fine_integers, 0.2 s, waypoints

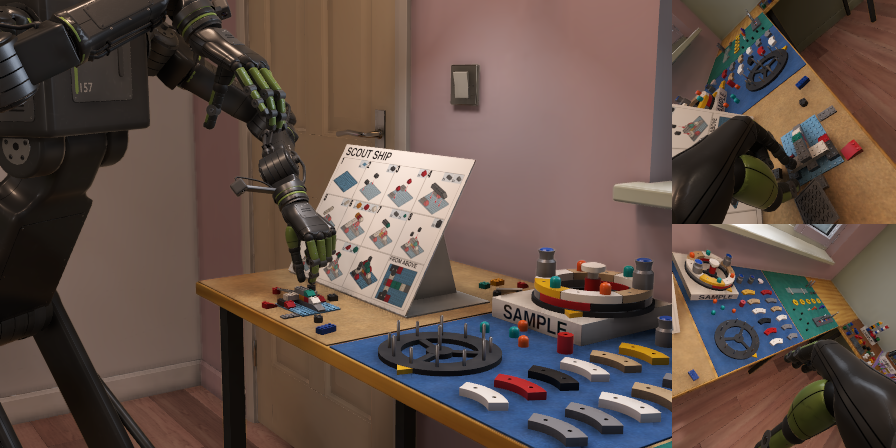R 491 -166 347, 0 0 -100, 100 0 0, 96, tips 15 -12 123, 21 106 124, 4 106 125, -13 107 122, -28 104 102. L 440 129 46, 5 -2 -100, -87 49 -5, 10, tips 15 -29 125, 15 -63 124, 6 -44 74, -10 -40 66, -21 -39 59. Base. Camera 1139 -1251 416, -41 89 -17, 91 42 -1
49058,-16647,34733,-22204,-22204,-17,9600,1495,-1204,12306,2111,10565,12424,395,10633,12532,-1254,10668,12163,-2815,10436,10223,43957,12941,4641,-15635,26920,-656,967,1459,-2893,12473,1541,-6345,12419,642,-4375,7421,-998,-4048,6600,-2106,-3884,5936,0,0,0

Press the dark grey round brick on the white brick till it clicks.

49339,-16556,34628,-22205,-22203,1,9600,1492,-1200,12307,2113,10562,12425,393,10631,12533,-1256,10666,12164,-2816,10434,10224,43767,12943,5176,-15786,27122,151,1053,1482,-2879,12382,1464,-6598,12614,629,-4289,7374,-1001,-4045,6556,-2070,-3890,5940,-16,15,5
